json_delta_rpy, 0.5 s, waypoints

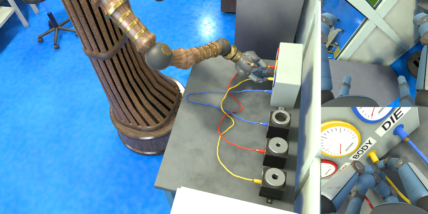R 780 4 66, 79 10 -60, -60 -8 -80, 0, tips 0 19 150, 11 12 174, 0 -24 109, -5 10 171. L 575 481 400, 83 5 -56, 5 -100 -1, 195, tips 0 110 179, 110 0 179, 0 -110 179, -110 0 179. Camera 887 -1081 1282, -36 49 -80, 90 41 -15

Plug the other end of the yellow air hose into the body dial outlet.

{"right": {"position": {"x": -10.1, "y": -1.2, "z": -8.8}, "rotation": {"roll": 0.3, "pitch": -1.0, "yaw": 0.2}, "thumb": {"thumb_x": 0.0, "thumb_y": 5.0, "thumb_z": -7.0}, "index": {"index_x": -17.9, "index_y": -10.3, "index_z": -10.0}, "middle": {"middle_x": 0.0, "middle_y": -2.2, "middle_z": 4.3}, "ring": {"ring_x": 15.3, "ring_y": -9.7, "ring_z": -10.2}}, "left": {"position": {"x": 1.7, "y": 1.7, "z": -1.1}}}
